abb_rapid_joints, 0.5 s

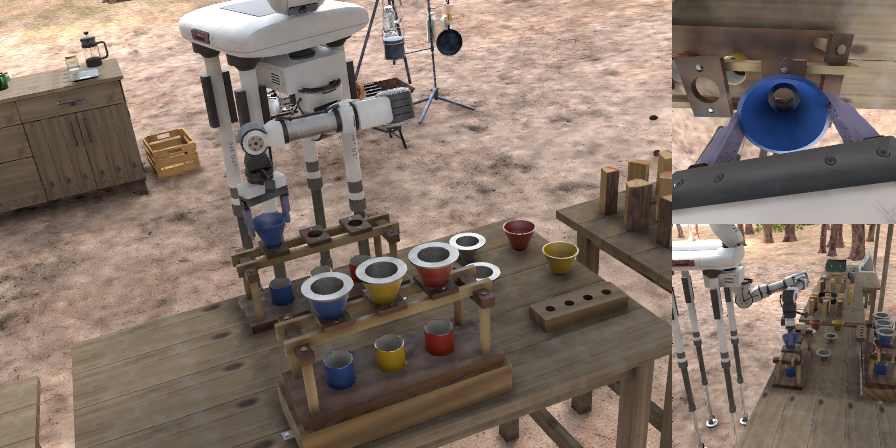R joints -8 106 84 114 -107 -90 -109, 518 -340 244, 0 0 -100, 5 -100 0, 89. Torso joints 658. Base. Camera 1988 -958 1010, -79 43 -45, 53 84 -12
MoveAbsJ [-8.2,105.9,83.6,113.7,-107.0,-89.6,-108.9], vmax, fine, tool0;
g_MoveTo 89.1;
Set_torso [658.4];
Set_base [0.0,0.0,0.0];

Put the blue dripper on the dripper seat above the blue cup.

MoveAbsJ [-8.1,105.0,84.6,114.2,-105.9,-88.9,-109.2], vmax, fine, tool0;
g_MoveTo 83.9;
Set_base [0.1,-0.2,0.0];
